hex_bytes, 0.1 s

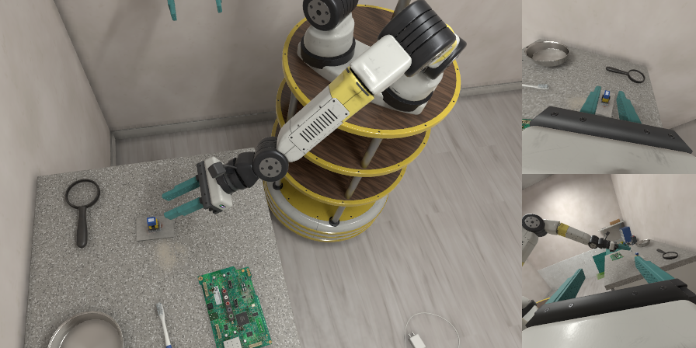R -127 712 918, 19 7 -98, -98 13 -18, 110. L -154 839 408, -84 51 -18, -21 -1 98, 36. Camera 953, 5 86 51, 100 -6 0

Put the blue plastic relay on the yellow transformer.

8008008008008008000008097FB74F800800800AB1
